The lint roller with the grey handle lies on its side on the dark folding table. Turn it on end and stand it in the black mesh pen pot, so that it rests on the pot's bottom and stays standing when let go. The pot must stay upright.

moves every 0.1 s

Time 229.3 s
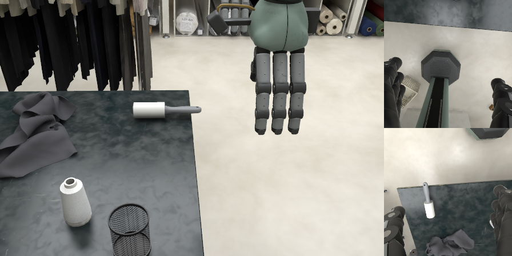C536 R529577468499600501504501400126t500425645i523574647m500574647r477574647e605498468 L532574367500600500495500600126t500576645i523426647m500426647r477426647e581495306

R501499499 L501499499
R500502501498500502500t500503500i500496500m500496500r500496500
R499507503495501506500t500507500i500493500m500493500r500493500
R497515507491502511500t500510500i500491500m500491500r500491500
R495522511488503515500t500510500i500490500m500490500r500490500
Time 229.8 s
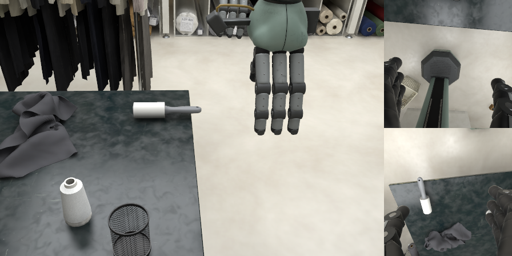C536 R527582471488599491503491400114t500433646i523565647m500565647r477565647e611504476 L532574367500600500495500600126t500576645i523426647m500426647r477426647e581495306

R492529515485504517500t500509500i500490500m500490500r500490500
R489535516483504519500t500507499i500489499m500489499r500489499
R487537515484504519500t500506499i500489499m500489499r500489499 L501500498
R486535513488503515500t500506500i500489500m500489500r500489500
R487532512491502511500t500507499i500495500m500495500r500495500e509549514
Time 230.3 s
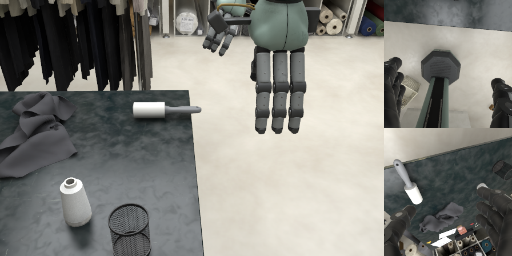C536 R520600480457585468503466406088t500443645i523549646m500549646r477549646e625539498 L533574368500600499495501600126t500576645i523426647m500426647r477426647e581495306

R486536514493502509500t500508499i500496500m500496500r500496500e503535507
R483542518496502507500t500509500e495536505
R484540520499502504500t500505501i500494500m500494500r500494500e484551502
R488529514501501500500t500499500i500499500m500499500r500499500e477558498
R492520508502500498500t500501500e476546494
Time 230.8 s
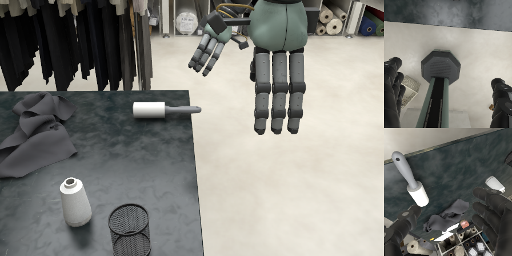C536 R511619489450579465504461408077t500449645i523544646m500544646r477544646e621563500 L532574368500600499496501600126t500576645i523426647m500426647r477426647e581495306

R492517504504499497500t500503500i500499500m500499500r500499500e474536491 L502499498
R491521507507499494500i500501500m500501500r500501500
R488524509509498492500
R487525507509498490500e456507483 L501500499
R489521507510498489500e461492484
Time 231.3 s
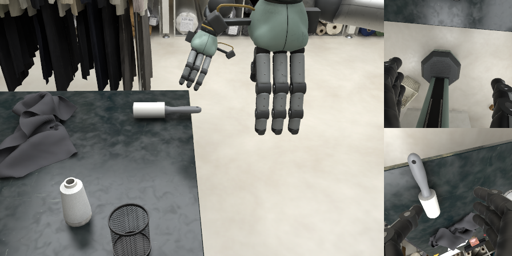C536 R505633494464589474502472404075t500453645i523545646m500545646r477545646e602576494 L532574367500600499495501600126t500576645i523426647m500426647r477426647e581495306

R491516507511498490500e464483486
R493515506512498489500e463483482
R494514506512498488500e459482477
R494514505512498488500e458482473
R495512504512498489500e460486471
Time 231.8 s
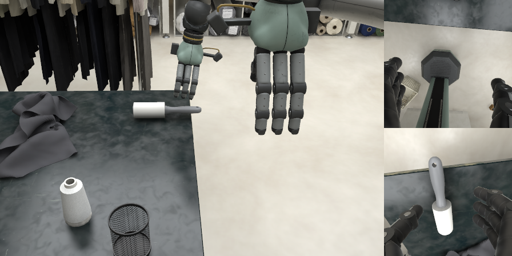C536 R501642498485598491502491400075t500453645i523545646m500545646r477545646e582566484 L532574367500600499495501600126t500576645i523426647m500426647r477426647e581495306

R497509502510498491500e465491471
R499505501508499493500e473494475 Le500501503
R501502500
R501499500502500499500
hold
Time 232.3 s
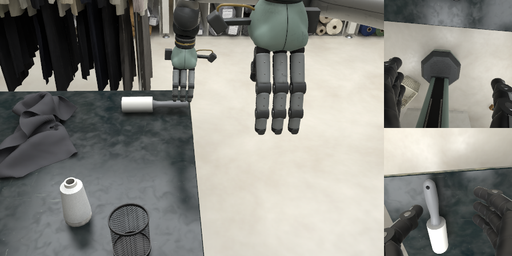C536 R500644499494600500503500400075t500453645i523545646m500545646r477545646e572563475 L532574367500600500495500600126t500576645i523426647m500426647r477426647e581495306

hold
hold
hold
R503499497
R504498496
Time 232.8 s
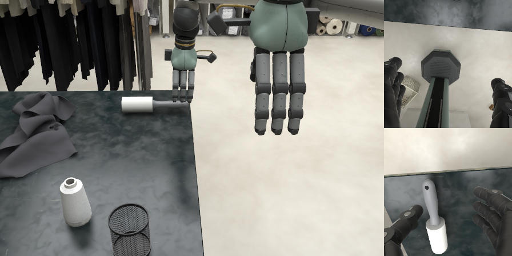C536 R500645499494600500504500400075t500453645i523545646m500545646r477545646e572563475 L532574367500600500495500600126t500576645i523426647m500426647r477426647e581495306

hold
hold
hold
R498499502502500502500i500498500m500498500r500498500
R495500507505500504500t500499499i500499500m500499500r500499500
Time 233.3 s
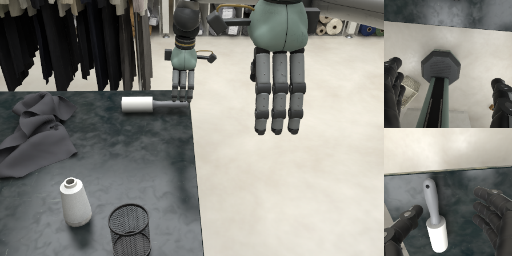C536 R499645500492600502504503400074t500453645i523545646m500545646r477545646e573563476 L532574367500600500495500600126t500576645i523426647m500426647r477426647e581495306

R492501510506500506500t500506499i500496500m500496500r500496500e504499505
R491502511507499506500t500501500i500498500m500498500r500498500e505498503
R491503510507499506500t500503500i500498500m500498500r500498500
R493505508505500505500t500508500i500495500m500495500r500495500
R496503504503500503500t500501500i500499500m500499500r500499500
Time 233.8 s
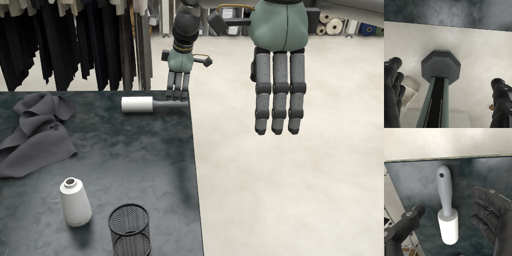C536 R494647506483598513503514401065t500458645i523541646m500541646r477541646e576563479 L532574367500600500496500600126t500576645i523426647m500426647r477426647e581495306

hold
Rt500498500
hold
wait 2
R502499500
hold
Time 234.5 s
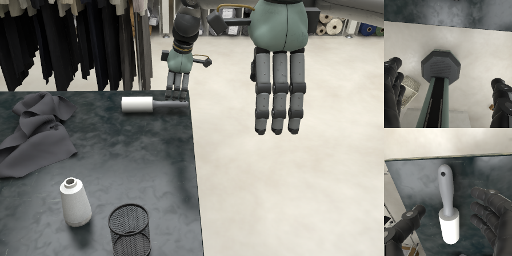C536 R494647506483598514504514401067t500457645i523541646m500541646r477541646e576564480 L532574367500600500495500600126t500576645i523426647m500426647r477426647e581495306

hold
hold
R500506500t500504500i500496500m500496500r500496500
R498515502t500507500i500493500m500493500r500493500
R497522503t500510500i500490500m500490500r500490500
R497524503i500494500m500494500r500494500
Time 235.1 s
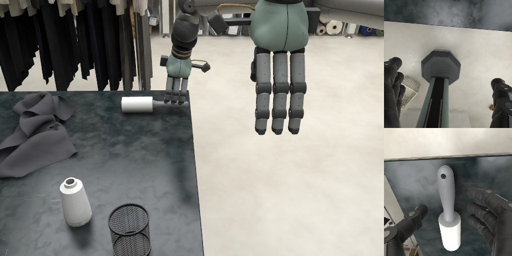C536 R493653507483598513504514401056t500462645i523535646m500535646r477535646e574567477 L532574367500600500495500600126t500576645i523426647m500426647r477426647e581495306

R497521501t500508499i500496500m500496500r500496500
R498515501t500501500i500499500m500499500r500499500
R500509500t500502500i500496500m500496500r500496500
R501504500t500505500i500497500m500497500r500497500
Rt500516496i500492499m500492499r500492499
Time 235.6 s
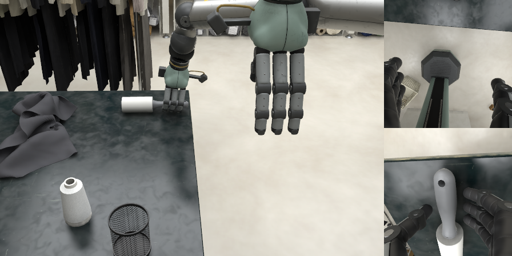C536 R491662508483598513504514401045t500468645i523531646m500531646r477531646e570571472 L532574367500600500495500600126t500576645i523426647m500426647r477426647e581495306

R502499498t500502500i500498500m500498500r500498500
R502499498t500506499i500496500m500496500r500496500
Rt500494502i500501501m500501501r500501501
hold
hold
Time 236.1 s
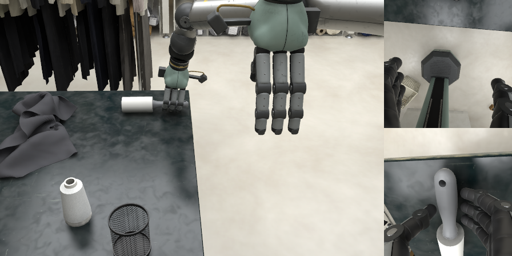C536 R491662509483598514503514401035t500474644i523527647m500527647r477527647e569571472 L532574367500600500495500600126t500576645i523426647m500426647r477426647e581495306

Ri500501500m500501500r500501500
R503498498t500499500
hold
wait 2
Rt500502500i500499500m500499500r500499500
R502499499t500505499i500497499m500497499r500497499
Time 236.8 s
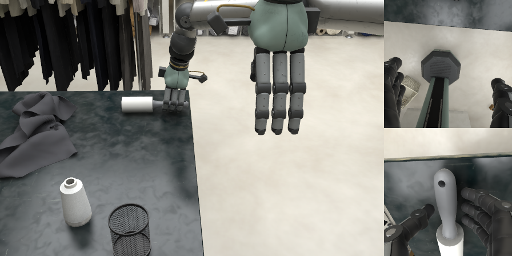C536 R491662509483598514503514401039t500471645i523528647m500528647r477528647e570571472 L532574367500600500495500600126t500576645i523426647m500426647r477426647e581495306

Rt500502500i500499500m500499500r500499500
R502499498i500499500m500499500r500499500
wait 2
Rt500502500i500498500m500498500r500498500
Rt500505500i500495500m500495500r500495500
Ri500495500m500495500r500495500
Rt500505500i500495500m500495500r500495500
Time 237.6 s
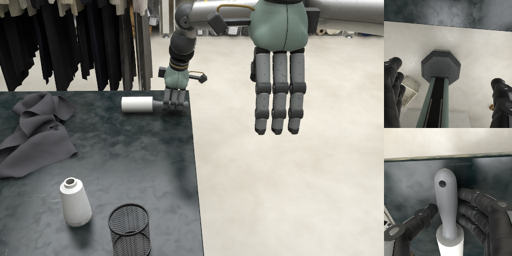C536 R491662509483598514503514401028t500476645i523522647m500522647r477522647e570571472 L532574367500600500495500600126t500576645i523426647m500426647r477426647e581495306

Rt500505500i500495500m500495500r500495500
Rt500499500i500495500m500499500r500495500
Rt500499500i500500499r500495500
Ri500501500r500495500
Rt500502500i500499500m500499500r500499500
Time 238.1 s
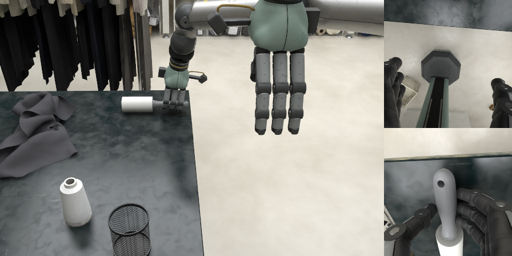C536 R491662509483598514503514401028t500475645i523520647m500521647r477517647e570571472 L532574367500600500495500600126t500576645i523426647m500426647r477426647e581495306

Rt500512496i500493498m500494498r500496498
Rt500522491i500488496m500489496r500491496
Rt500528487i500485495m500485495r500486494
R502497499
R502491499
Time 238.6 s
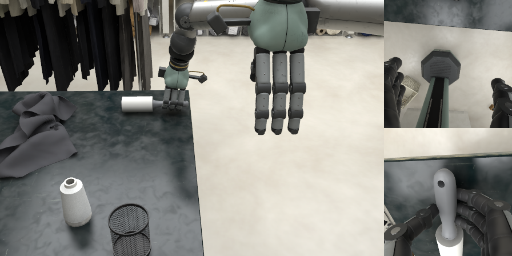C536 R491662509483598514504514401022t500478644i523518646m500519646r477516646e570571472 L532574367500600499495501600126t500576645i523426647m500426647r477426647e581495306

R502485498
R502479498
R503477499
R502483499
hold
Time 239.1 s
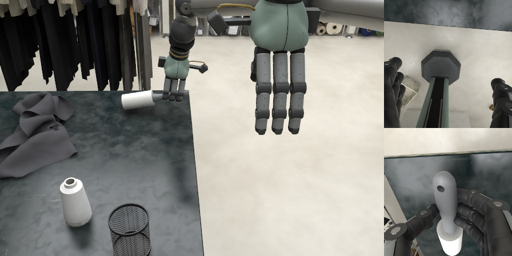C536 R491653509483598514504514401022t500479644i523516646m500519646r477515646e571567474 L533574367500600499495500600126t500576645i523426647m500426647r477426647e581495306

hold
hold
R502498498500500501500
hold
R502493497
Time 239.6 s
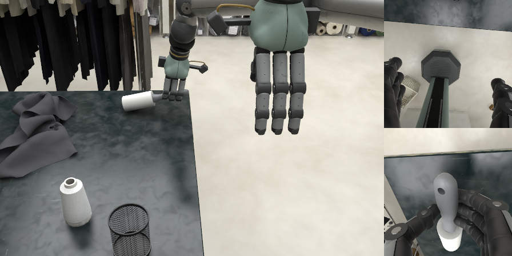C536 R491653509482598513503514401021t500480644i523515646m500519646r477515646e572567475 L532574367500600500495500600126t500576645i523426647m500426647r477426647e581495306

R501485494499502501500t500524489i500490496m500485494
R501475487496505502500
R501468479493508503500
R499463470490512505500
R498461463487515506500t500521490i500494498m500482494
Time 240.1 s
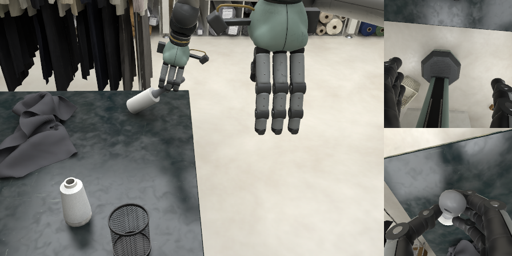C536 R490638498477597505488502401020t500485642i523510644m500522647r477510644e577562480 L532574367500600500495500600126t500576645i523426647m500426647r477426647e581495306

R498462458484516505500t500520491m500478492r500489496e509485508 Le500502503
R497464455481517504500i500497500m500474490r500495499e508479506
R497467453479516503500t500515494i500495499m500473491e507481505
R497470451478515502500e505489503
R497473451477514500500t500516493i500495498m500471489r500498500e501497500
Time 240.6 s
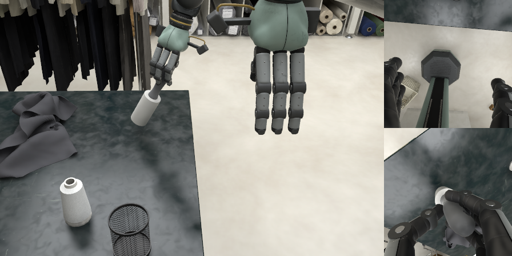C536 R487621473469592478460466415019t500487642i523504643m500524648r477502642e583554484 L533574367500600500496500600126t500576645i523426647m500426647r477426647e581495306

R497475450476513498500e498503498
R495475449476512496500e494504496
R495478449476511494500t500518492m500470488r500499500e492505496
R495479447476510493500
R496481447476510491500
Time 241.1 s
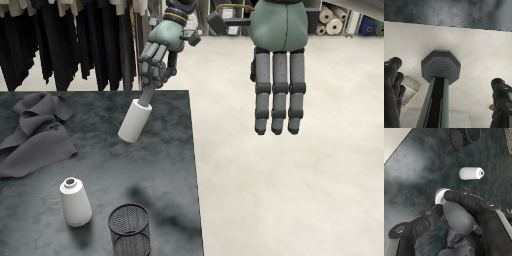C536 R483608444469578446440440448019t500487643i523503642m500524648r477500642e581556483 L532574367500600500495500600126t500576645i523426647m500426647r477426647e581495306

R496482446476510489500
R496484446477509487500
R495485447478509485500
R495486445478510483500
R496488444479510481500t500517493i500497499m500469487r500499500
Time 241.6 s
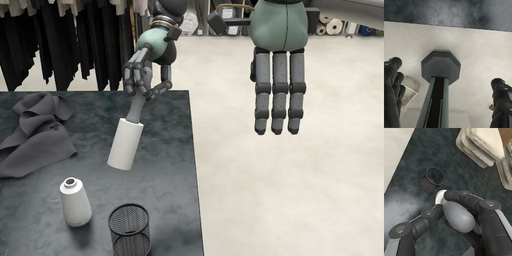C536 R480601418474560424419444483019t500487643i523504642m500524648r477500642e574563477 L532574367500600500495500600126t500576645i523426647m500426647r477426647e581495306

R496490444480509480500
R495491443481510478500
R495492444483510477500
R497494447486510478500
R497496453489509481500
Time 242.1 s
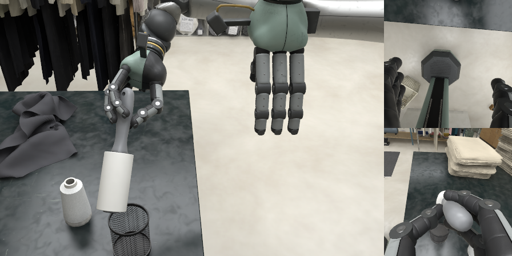C536 R476596387480541411403481513019t500487643i523503643m500524648r477499641e565575465 L532574367500600500495500600126t500576645i523426647m500426647r477426647e581495306

R498497462491507485500
R499497471494505489500i500495498m500467486r500499499
R500498482496504493500
R501499492
hold
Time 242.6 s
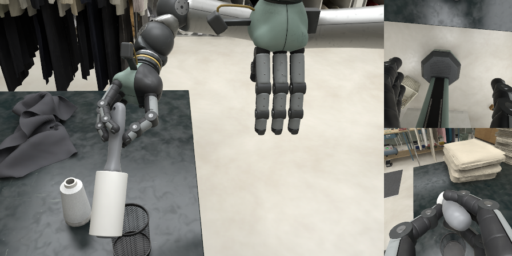C536 R474596374479535409403501523019t500487644i523503643m500523648r477498641e562581459 L532574367500600500495500600126t500576645i523426647m500426647r477426647e581495306

hold
hold
hold
hold
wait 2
R501499499504500500500
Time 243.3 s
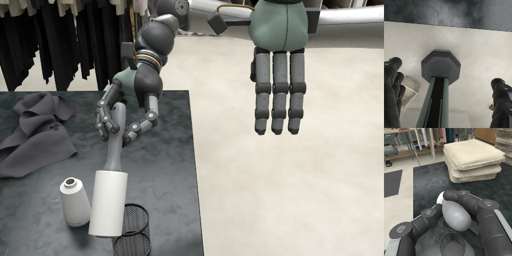C536 R474596374479536409403500523019t500487644i523502643m500523648r477498641e562581459 L532574367500600499495500600126t500576645i523426647m500426647r477426647e581495306

R502499499508500499500
R503498497512500499500
R502498497516500499500
R502497497519500499500
R503498496521500499500e487462483
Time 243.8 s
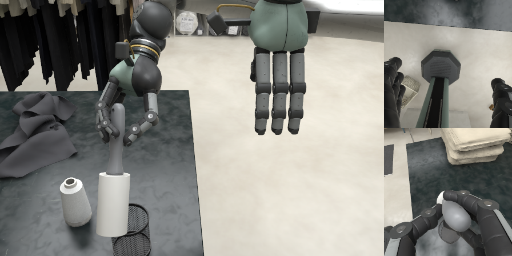C536 R475596374480560423403497523019t500487644i523502643m500523648r477498641e558570455 L532574367500600499495501600126t500576645i523426647m500426647r477426647e581495306

R503498496521499499500e488457480
R502498497521500499500e489458476
R502498497521500499500e491457472
R503498497521500499500e492459466
R503498497519500499500e495464466
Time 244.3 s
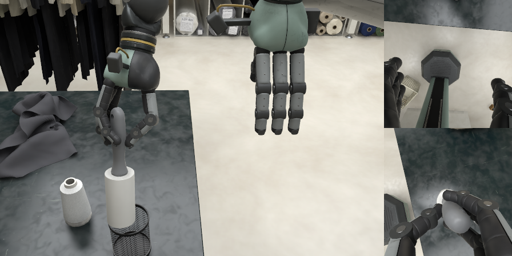C536 R475597373483585451402492520019t500486644i523502643m500523648r477498641e553548443 L532574367500600499495501600126t500576645i523426647m500426647r477426647e581495306

R502498497517500500500
R502498498513500500500t500517493i500497498m500467485e498478471
R502499498508500500500
R502499499504500500500
hold
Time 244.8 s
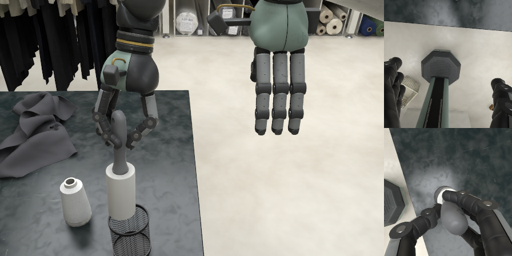C536 R475597372484593466402490518019t500485644i523501642m500522648r477498641e551538431 L532574367500600500495500600126t500576645i523426647m500426647r477426647e581495306

Rt500519492
hold
R502499499501500500500
R502502497503500498500
R503505495505500496500e498493472
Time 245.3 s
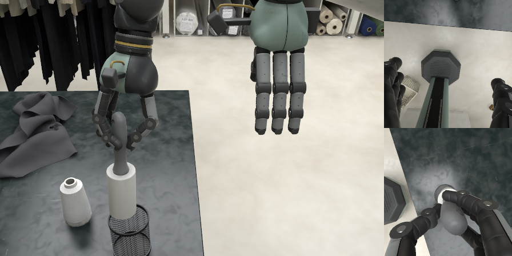C536 R476598372485593468402491518019t500486645i523501642m500522648r477498641e551537429 L532574367500600499495501600126t500576645i523426647m500426647r477426647e581495306

R503509494505500497500e499492475
R502513496504500498500e500498484
R502523499e497508493
R502533500e496516503
R502539500i500498499m500467484r500499500
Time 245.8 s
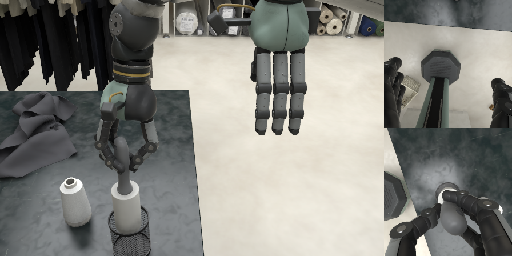C536 R476611371489596473402494517019t500486645i523501642m500522648r477498641e550538424 L533574367500600500495500600126t500576645i523426647m500426647r477426647e581495306

R502539500
R502533499
R502525499
R502517499
R503512500
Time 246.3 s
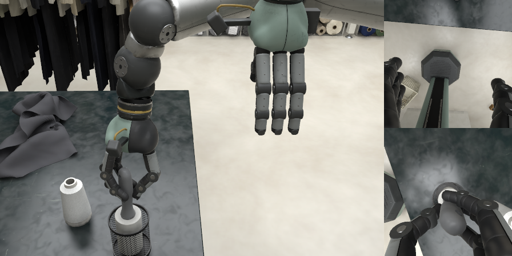C536 R476626371489596473402494517019t500485645i523501642m500522647r477497641e548548426 L532574367500600500495500600126t500576645i523426647m500426647r477426647e581495306

R502507500
R502504500t500520491i500499500m500467485
hold
hold
R501502499
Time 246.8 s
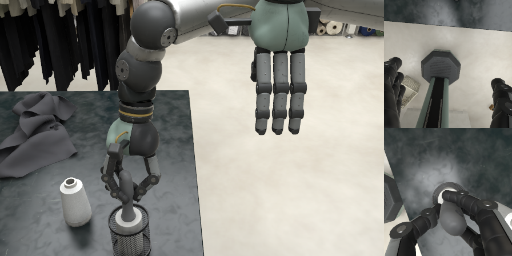C536 R476628371489595472402493517019t500485645i523501643m500522647r477497641e548549427 L533574367500600500495500600126t500576645i523426647m500426647r477426647e581495306

hold
R502502500
Rt500515494m500479493
R502500500t500505498i500499500m500491497
R502499500t500499500i500501500m500499500
Rm500500499r500501500
R502499499t500499500i500501500m500500499r500502500
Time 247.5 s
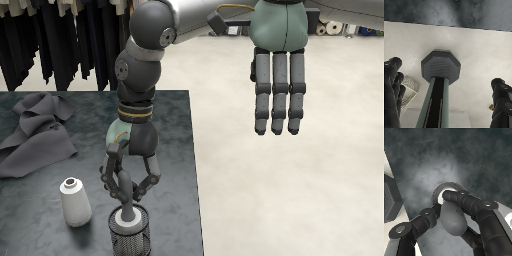C536 R476628371489596473402494517023t500484645i523502643m500525647r477498641e548549426 L532574367500600500495500600126t500576645i523426647m500426647r477426647e581495306

Rt500499500i500502500
Rt500497500i500504500m500502500r500504501
Rt500493500i500513502m500505500r500512503
Rt500490500i500520503m500508500r500520505
Rt500489500i500520503m500509500r500521504
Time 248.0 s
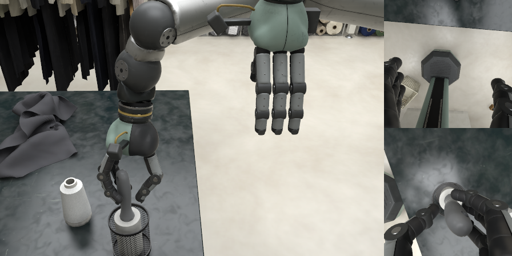C536 R476628371489596473402494517036t500477645i523517645m500531647r477513644e548549426 L532574367500600500495500600126t500576645i523426647m500426647r477426647e581495306

Rt500488500i500518502m500509500r500521503
Rt500488499i500515501m500510499r500518501
R502498500t500488500i500513501m500511500r500516501
R502494500t500489500i500512501m500510500r500513501
R501487500i500508500m500506500r500509500
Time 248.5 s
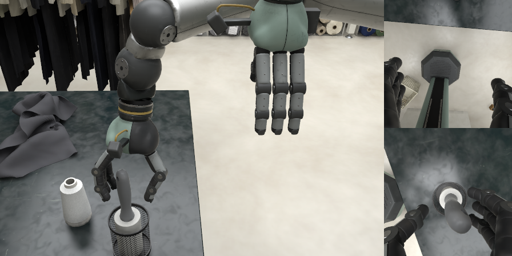C536 R476626371489596473402494517067t500461645i523538647m500545647r477538647e548548427 L532574367500600500495500600126t500576645i523426647m500426647r477426647e581495306

R502477502m500502500
R504468505m500499500
R506460510m500498500
R508457516m500497500e507474508
R509459522m500497500e510470512
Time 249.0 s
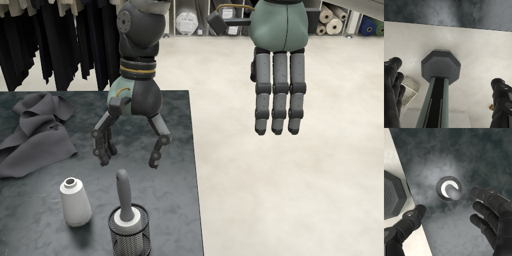C536 R478607376489596473402493517069t500458645i523541647m500544647r477541646e551539430 L532574367500600500495500600126t500576645i523426647m500426647r477426647e581495306

R510462524m500497500e512470514
R510472520500501499500m500497500e510479511
R508481515e507485507
R504491507e503493501
hold
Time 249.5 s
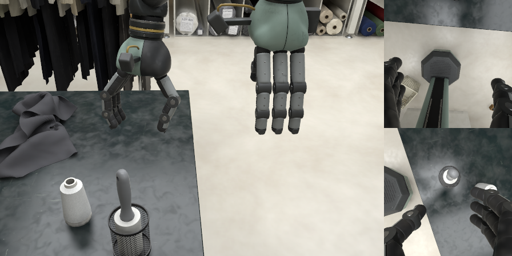C536 R481596385489595472402494518066t500458645i523541647m500541647r477541646e556527438 L533574367500600499495501600126t500576645i523426647m500426647r477426647e581495306

R502499499
hold
R502499499
hold
hold
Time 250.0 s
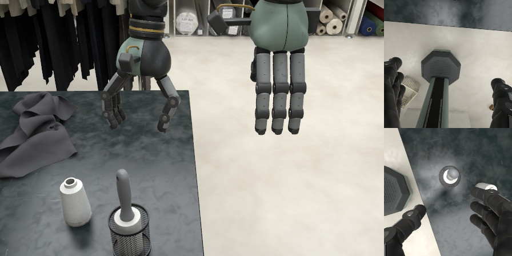C536 R482596385489596473402494518066t500458645i523541647m500541647r477541646e556527438 L533574367500600499496500600126t500576645i523426647m500426647r477426647e581495306

hold
hold
hold
hold
hold
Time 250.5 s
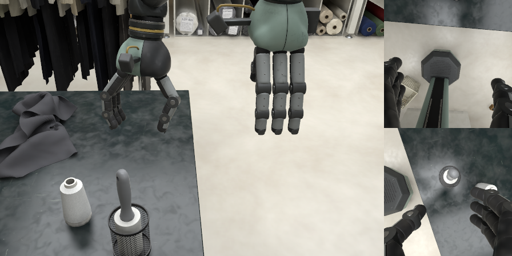C536 R482596385489596473402494518066t500458645i523541647m500541647r477541646e556527437 L532574367500600500495500600126t500576645i523426647m500426647r477426647e581495306

done
